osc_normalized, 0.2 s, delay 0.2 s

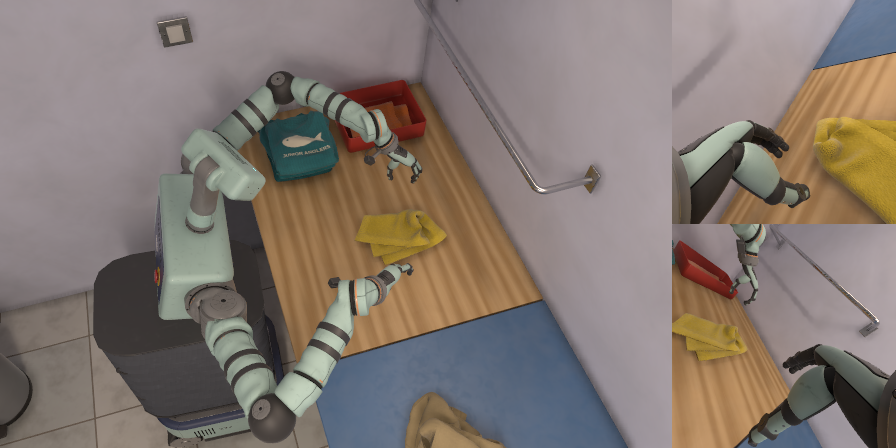R 527 -235 1024, 26 14 -95, 81 50 30, 81, tips 13 -7 104, 18 86 105, 3 88 106. L 661 127 960, -3 -5 -100, -95 31 2, 49, tips 13 -10 105, 18 -71 105, 3 -71 105. Base. Camera 249 -884 2265, 12 56 -82, 98 -22 0

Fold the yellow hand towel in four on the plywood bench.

[-0.025, 0.240, -0.105, -0.064, 0.042, 0.059, -0.71, 0.000, 0.014, 0.000, -0.004, -0.015, -0.003, 0.000, -0.020, 0.000, 0.016, -0.121, -0.074, -0.075, 0.036, -0.199, 0.04, 0.003, -0.038, -0.006, -0.002, 0.024, -0.003, 0.000, 0.013, -0.003, 0.000, 0.000, 0.000]
